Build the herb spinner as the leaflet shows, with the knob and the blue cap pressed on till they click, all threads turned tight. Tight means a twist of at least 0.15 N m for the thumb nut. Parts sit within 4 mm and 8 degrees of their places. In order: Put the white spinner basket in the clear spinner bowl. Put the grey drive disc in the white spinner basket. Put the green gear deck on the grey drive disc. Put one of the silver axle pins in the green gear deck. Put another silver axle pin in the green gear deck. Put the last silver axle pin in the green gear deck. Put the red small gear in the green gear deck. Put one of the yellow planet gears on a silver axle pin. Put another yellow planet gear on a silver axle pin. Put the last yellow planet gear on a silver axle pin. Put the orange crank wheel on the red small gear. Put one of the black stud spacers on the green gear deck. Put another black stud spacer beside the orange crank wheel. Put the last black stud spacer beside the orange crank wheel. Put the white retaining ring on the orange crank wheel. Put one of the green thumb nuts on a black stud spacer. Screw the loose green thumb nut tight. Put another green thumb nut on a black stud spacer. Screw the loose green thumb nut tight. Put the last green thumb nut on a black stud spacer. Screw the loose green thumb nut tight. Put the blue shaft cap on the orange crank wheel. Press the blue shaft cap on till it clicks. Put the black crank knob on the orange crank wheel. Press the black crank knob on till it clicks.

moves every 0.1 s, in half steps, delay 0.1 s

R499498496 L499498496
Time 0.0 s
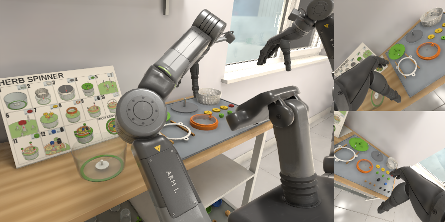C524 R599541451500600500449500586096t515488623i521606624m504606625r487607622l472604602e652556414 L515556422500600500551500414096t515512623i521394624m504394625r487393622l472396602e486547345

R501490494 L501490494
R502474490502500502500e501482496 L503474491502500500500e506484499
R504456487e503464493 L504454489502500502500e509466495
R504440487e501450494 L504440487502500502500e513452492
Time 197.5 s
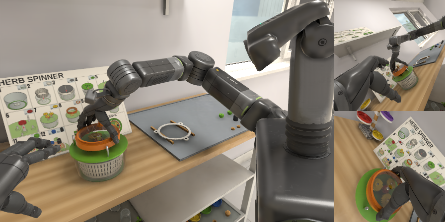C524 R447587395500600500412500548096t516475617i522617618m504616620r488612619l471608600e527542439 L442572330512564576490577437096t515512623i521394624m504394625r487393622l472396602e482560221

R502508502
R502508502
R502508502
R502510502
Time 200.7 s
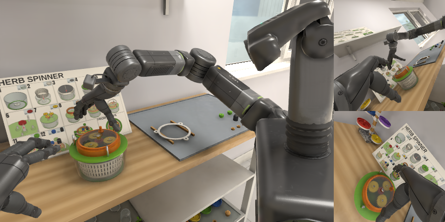C524 R447578395500600500412500547096t515468611i521625611m504625613r488626609l471621588e528540437 L442572330512564576490577437096t515512623i521394624m504394625r487393622l472396602e482560221

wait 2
Rt500502502i499498502m500493502r500498501
Rt500507506i497492506m500462504r499476507l500494506
Rt501513510i496486510m501431486r500436498l503463518
Rt501515509i496484509m502434466r501425471l507428503
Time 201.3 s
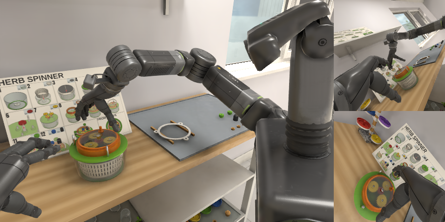C524 R447578395500600500412500547096t515475617i518617618m505582615r487594616l471608599e528540438 L442572330512564576490577437096t515512623i521394624m504394625r487393622l472396602e482560221

Rt500512506m501461462r503446455l507429468
Rt499507503m501487476l505460457
Rr501496485l501492472
Rm500499496l501500492
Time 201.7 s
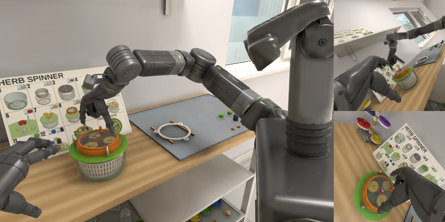C524 R447578395500600500412500547073t515487623i516606623m506544576r490540571l478538564e528540438 L442572330512564576490577437096t515512623i521394624m504394625r487393622l472396602e482560221

Rr500500495l501501495
Rl500501497
Rt500501501i499496502l500500497
R513496506t500507501i499486502l500500499
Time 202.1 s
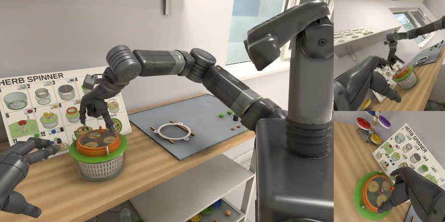C524 R447578395500600500412500547072t515488623i515606623m506543574r490540567l479539560e528540438 L442572330512564576490577437096t515512623i521394624m504394625r487393622l472396602e482560221

R526496514t500512502i500482502
R553496530t500514501e544496534
R580496548i500489500
R598498558i500489500
